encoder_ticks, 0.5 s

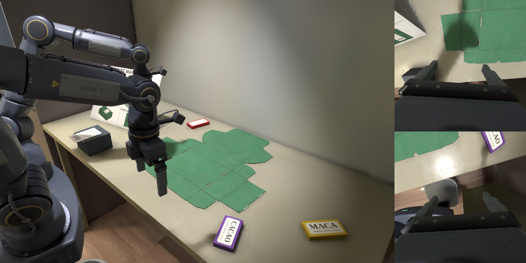R joints 2 -3 -2 114 -22 69 4, 333 -296 191, 0 0 -100, 0 -100 0, 110. L joints -25 35 -6 79 -16 74 25, 507 91 191, 0 0 -100, 0 -100 0, 110. Torso joints 460. Base. Camera 129 -807 599, 50 73 -46, 82 -57 -2
2069,2013,2025,3351,1801,2829,2094,110,1762,2443,1980,2945,1866,2893,2337,110,460,0,0,2048

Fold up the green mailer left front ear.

2067,2012,2021,3350,1802,2830,2093,110,1763,2442,1982,2945,1865,2895,2338,110,409,0,0,2048
